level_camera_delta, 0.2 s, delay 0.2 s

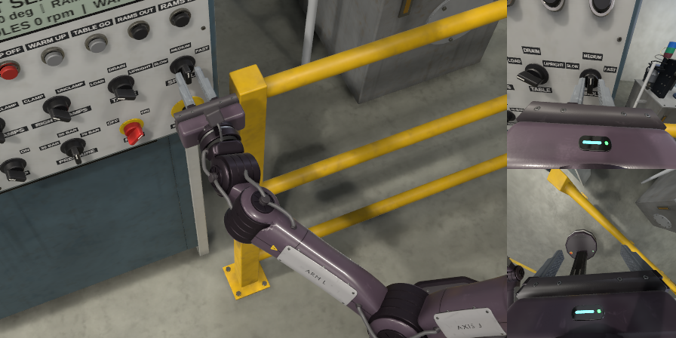R 218 846 882, 0 100 0, 38 0 92, 110. L -98 1020 755, -39 0 92, 92 0 39, 24. Camera 2221, 1 87 49, 100 -1 0

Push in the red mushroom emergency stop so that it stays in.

R500500500500500500500 L510529474499501501476
